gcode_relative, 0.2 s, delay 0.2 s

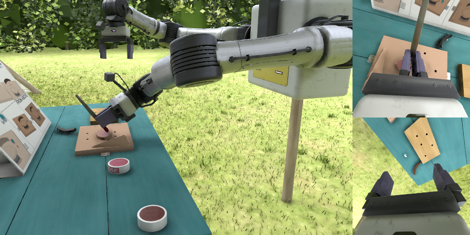R 555 -295 238, 6 13 -99, 92 -38 1, 94. L 625 -30 68, 86 11 -50, 11 -99 -2, 9. Base. Camera 601 846 330, -22 -93 -29, -97 24 -1

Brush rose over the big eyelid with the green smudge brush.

T2 G91 G1 X1.2 Y-9.3 Z-0.3 A0.0 B0.0 C0.0 S0.0
M100 (base) 0.0 -0.2 0.0
